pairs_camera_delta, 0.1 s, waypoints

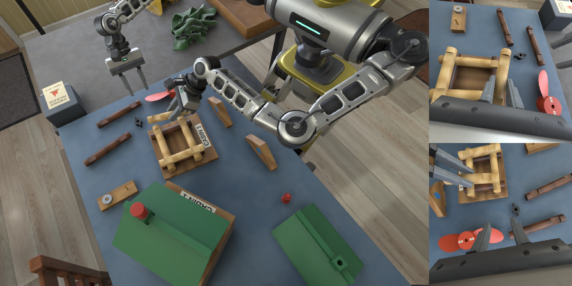R -258 -183 862, 27 80 54, -88 44 -20, 42. L -139 -96 828, -57 53 63, -27 -84 47, 23. Base. Camera 771, -4 -48 -88

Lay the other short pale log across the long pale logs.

R: position x=+0 y=-1 z=-1 | L: position x=-8 y=+19 z=+3 rotation rx=-0.6 ry=-3.9 rz=-6.7 grip=-23 | base forward=+0 left=+0 turn_left=+0.0
